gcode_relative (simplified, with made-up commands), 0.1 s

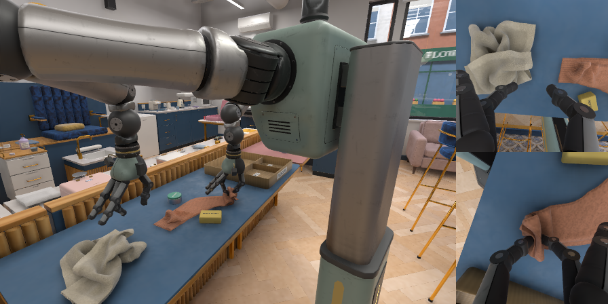R 346 -20 43, 1 1 -100, 64 77 1, 6, tips 0 -5 146, 23 102 129, 0 18 148, -23 102 129. L 365 366 127, 1 2 -100, 23 -97 -2, 49, tips 0 34 145, 23 -101 131, 0 -32 147, -23 -101 131. Base. Camera -222 574 437, 68 -68 -27, -71 -71 0

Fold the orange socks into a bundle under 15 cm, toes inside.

T1 G91 G1 X9.4 Y12.3 Z10.3 A0.1 B0.0 C3.4 S0.0
T1 M100 (thumb) 0.0 -1.2 0.2
T1 M100 (middle) 0.0 3.7 0.4
T2 G91 G1 X0.0 Y0.0 Z0.0 A0.0 B0.0 C0.0 S48.5
